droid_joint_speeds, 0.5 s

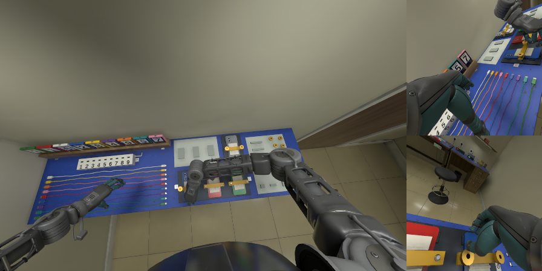R joints 43 18 -98 93 80 -64 -82, 192 43 47, -1 0 -100, -89 45 1, 24, tips 20 32 123, 24 71 125, 6 72 125, -10 41 66. L joints 40 106 -99 125 -7 2 66, 251 414 155, 0 0 -100, -82 57 0, 96, tips 15 12 123, 21 -106 124, 4 -106 125, -13 -107 122. Torso joints 583. Base. Head -9 69. Camera 215 -9 863, 36 -5 -93, -15 -99 0

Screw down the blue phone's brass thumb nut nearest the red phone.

[0.02, 0.00, 0.04, -0.07, 0.06, -0.03, -0.09, 0.66, -0.006, -0.016, 0.003, 0.000, 0.000, 0.000, 0.000, 0.000, 0.000, 0.000, 0.000, 0.000, 0.01, 0.00, -0.01, 0.00, 0.00, 0.00, 0.00, 0.00, 0.000, 0.000, 0.000, 0.000, 0.000, 0.000, 0.000, 0.000, 0.000, 0.000, 0.000, 0.000, 0.000, 0.000, 0.000, 0.000, 0.00, 0.00]
